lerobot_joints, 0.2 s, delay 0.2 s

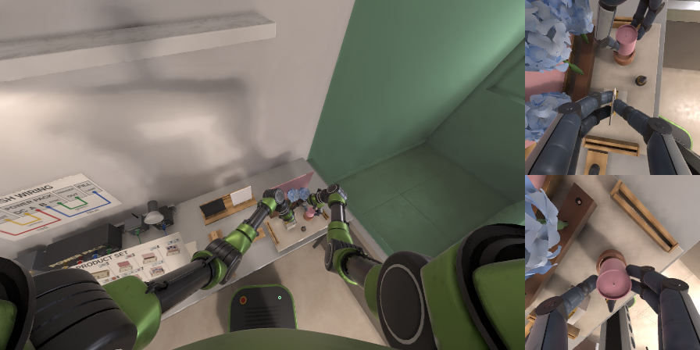R joints 21 16 60 41 -79 84, 537 -317 882, -3 1 -100, -39 -92 0, 35, tips 0 -26 145, 12 26 146, -12 26 146. L joints -36 23 57 41 -82 43, 491 -186 937, 26 -35 -90, -90 -41 -10, 0, tips 0 7 144, 12 -6 146, -12 -6 146. Torso joints 833. Base. Camera 109 -7 1830, 60 -4 -80, -6 -100 0
{"right_j1.pos": 20.6, "right_j2.pos": 16.1, "right_j3.pos": 60.1, "right_j4.pos": 40.9, "right_j5.pos": -79.3, "right_j6.pos": 84.1, "right_grip.pos": 28, "right_thumb_x.pos": 0.0, "right_thumb_y.pos": -26.0, "right_thumb_z.pos": 144.9, "right_index_x.pos": 11.5, "right_index_y.pos": 26.3, "right_index_z.pos": 146.3, "right_middle_x.pos": -11.5, "right_middle_y.pos": 26.5, "right_middle_z.pos": 146.5, "left_j1.pos": -35.9, "left_j2.pos": 22.7, "left_j3.pos": 57.3, "left_j4.pos": 41.2, "left_j5.pos": -82.2, "left_j6.pos": 43.2, "left_grip.pos": 0, "left_thumb_x.pos": 0.0, "left_thumb_y.pos": 7.1, "left_thumb_z.pos": 144.1, "left_index_x.pos": 11.5, "left_index_y.pos": -5.5, "left_index_z.pos": 146.0, "left_middle_x.pos": -11.5, "left_middle_y.pos": -5.6, "left_middle_z.pos": 145.8, "t1.pos": 832.9, "forward.pos": 0.0, "left.pos": 0.0, "turn_left.pos": 0.0}

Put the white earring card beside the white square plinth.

{"right_j1.pos": 20.6, "right_j2.pos": 16.1, "right_j3.pos": 60.2, "right_j4.pos": 40.9, "right_j5.pos": -79.4, "right_j6.pos": 84.1, "right_grip.pos": 16, "right_thumb_x.pos": 0.0, "right_thumb_y.pos": -8.7, "right_thumb_z.pos": 139.7, "right_index_x.pos": 11.5, "right_index_y.pos": 10.3, "right_index_z.pos": 141.4, "right_middle_x.pos": -11.5, "right_middle_y.pos": 10.0, "right_middle_z.pos": 141.7, "left_j1.pos": -35.9, "left_j2.pos": 22.9, "left_j3.pos": 55.8, "left_j4.pos": 40.7, "left_j5.pos": -81.0, "left_j6.pos": 42.5, "left_grip.pos": 0, "left_thumb_x.pos": 0.0, "left_thumb_y.pos": -8.8, "left_thumb_z.pos": 135.6, "left_index_x.pos": 11.5, "left_index_y.pos": 9.4, "left_index_z.pos": 139.0, "left_middle_x.pos": -11.5, "left_middle_y.pos": 7.5, "left_middle_z.pos": 138.9, "t1.pos": 833.0, "forward.pos": 0.1, "left.pos": -0.2, "turn_left.pos": 0.0}
